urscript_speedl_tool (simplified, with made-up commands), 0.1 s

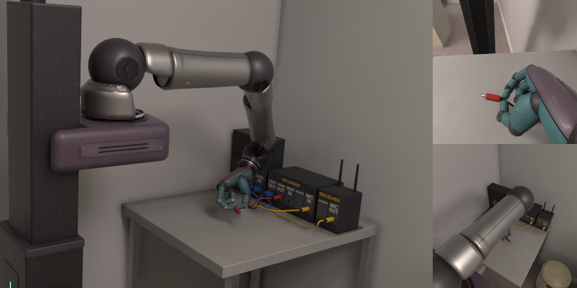R 84 519 1463, 14 84 -52, -98 2 -22, 0, tips 18 36 106, 20 53 108, 7 43 66, -10 41 59, -22 41 53. Base. Camera 556, 2 22 98, 100 -7 0

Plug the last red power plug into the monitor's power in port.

speedl(in_tool([0.048, 0.007, -0.099, 0.39, -0.23, -0.42]), a=5)
rq_move(255)
set_thumb([0.000, 0.000, 0.000])
set_index([0.000, 0.000, 0.000])
set_middle([0.000, 0.000, 0.000])
set_ring([0.000, 0.000, 0.000])
set_little([0.000, 0.000, 0.000])
set_base([0.000, 0.000, 0.00])
